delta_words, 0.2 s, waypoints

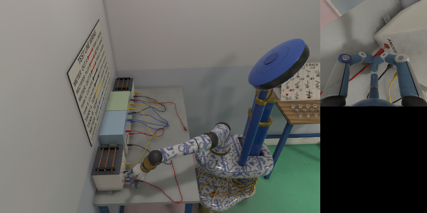R -193 1100 719, -56 83 3, -36 -28 89, 0, tips 0 -8 133, 6 3 130, -7 6 134. Base. Camera 1134, -2 63 78, 100 3 0

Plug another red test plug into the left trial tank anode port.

R left 2 up 1 near 1 close 1t500509493i492495494m511491490 B500500500
